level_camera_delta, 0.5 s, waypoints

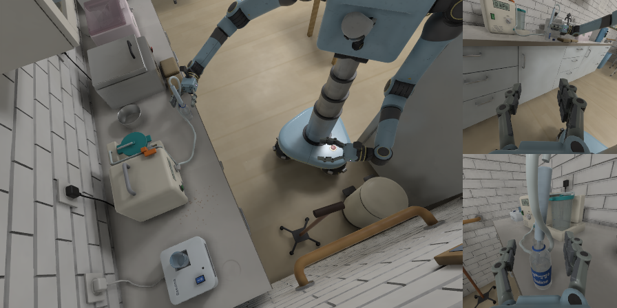R -314 854 687, -20 0 -98, -98 6 20, 84. L 294 951 473, -95 17 26, 24 -12 96, 68. Camera 1762, -9 89 44, 99 10 0

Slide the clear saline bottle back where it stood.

R501561492534517497500 L500500500
